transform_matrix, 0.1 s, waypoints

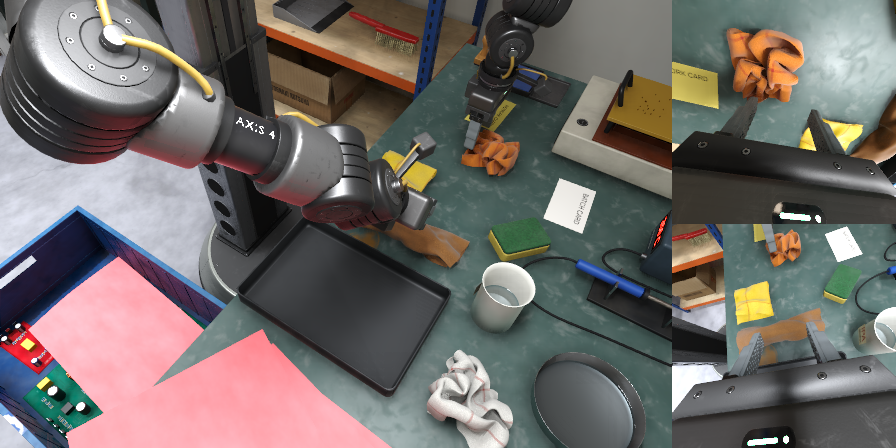R 458 -167 175, 0 70 -71, 100 0 0, 60. L 459 146 89, -1 0 -100, -1 -100 0, 71. Base. Camera 637 -634 741, -35 51 -79, 83 56 0
right matrix: 0.002 1.000 0.004 0.458 0.710 -0.004 0.705 -0.167 0.705 0.002 -0.710 0.175; gripper: 0.060
left matrix: 1.000 -0.012 -0.009 0.459 -0.012 -1.000 0.000 0.146 -0.009 0.000 -1.000 0.089; gripper: 0.071
base: 0.000 0.000 0.000

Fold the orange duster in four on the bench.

right matrix: 0.002 1.000 0.003 0.458 0.713 -0.004 0.702 -0.167 0.702 0.000 -0.713 0.175
left matrix: 1.000 -0.012 -0.009 0.453 -0.012 -1.000 -0.005 0.143 -0.009 0.005 -1.000 0.068; gripper: 0.061
base: 0.000 0.000 0.001
